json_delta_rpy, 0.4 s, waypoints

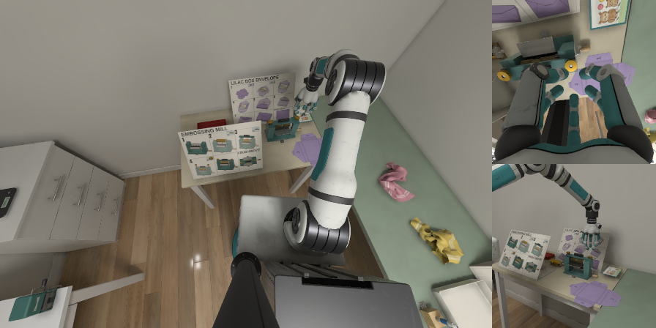R 713 -91 216, 0 0 -100, -76 -65 0, 40, tips 0 -28 146, 26 -8 147, 16 23 147, -16 23 147, -26 -8 147. Base. Camera 6 190 921, 44 3 -90, 6 -100 0

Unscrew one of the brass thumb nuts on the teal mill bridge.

{"arm": {"position": {"x": 7.2, "y": 6.5, "z": -33.0}, "rotation": {"roll": 0.0, "pitch": -0.1, "yaw": -31.2}, "thumb": {"thumb_x": 0.0, "thumb_y": 0.2, "thumb_z": -0.1}, "index": {"index_x": 0.4, "index_y": 0.0, "index_z": 0.1}, "middle": {"middle_x": 0.4, "middle_y": -0.4, "middle_z": 0.2}, "ring": {"ring_x": -0.5, "ring_y": -0.5, "ring_z": 0.2}, "little": {"little_x": -0.3, "little_y": -0.1, "little_z": 0.1}}}
